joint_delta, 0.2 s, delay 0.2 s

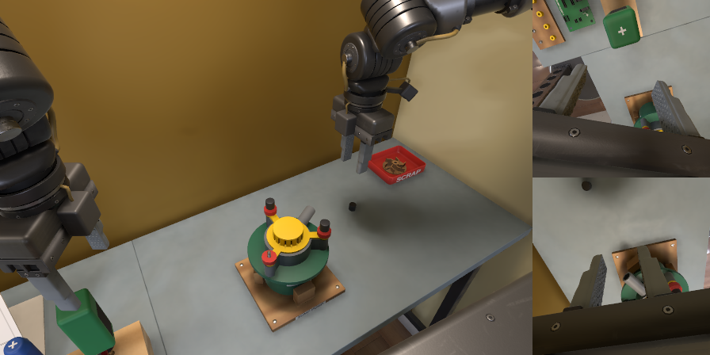R joints 130 16 -113 104 -70 35 82, 490 -126 1021, -1 1 -100, -100 -7 1, 36. L joints 157 45 -129 123 -80 44 40, 385 346 1094, 0 0 -100, 90 -43 0, 74. Torso joints 627. Camera 70 231 1432, 71 -29 -65, -41 -91 -4

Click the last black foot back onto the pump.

R455553422428500459356500 L500501500500500500500500
